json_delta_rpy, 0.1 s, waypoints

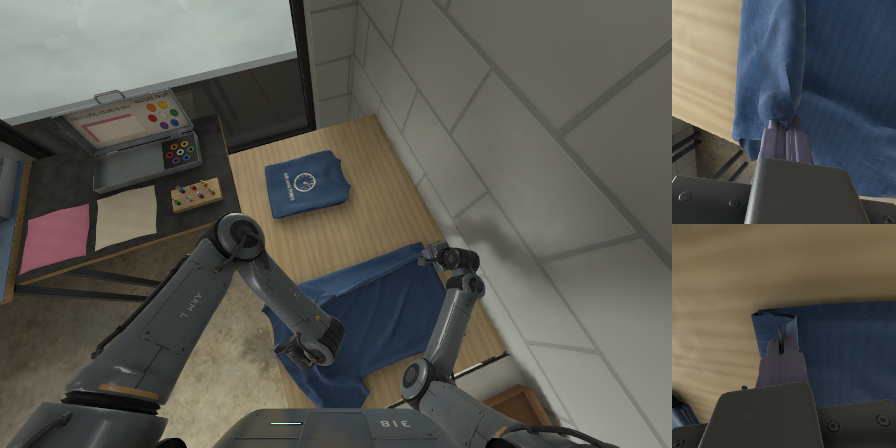R 436 -349 56, 35 12 -93, -87 -31 -37, 3. L 211 99 114, 34 12 -93, -88 -32 -36, 4. Base. Head 0 69. Camera 216 0 925, 36 0 -93, 0 -100 0

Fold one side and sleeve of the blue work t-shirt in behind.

{"right": {"position": {"x": -7.8, "y": -2.4, "z": -9.5}, "rotation": {"roll": 0.3, "pitch": -0.9, "yaw": 0.0}, "grip": 0.00}, "left": {"position": {"x": -20.0, "y": -6.3, "z": -25.2}, "rotation": {"roll": 0.1, "pitch": 0.4, "yaw": 0.1}, "grip": 0.01}, "base": {"forward": 0.1, "left": 0.5, "turn_left": 0.0}, "head": {"pan": -0.2, "tilt": -0.4}}
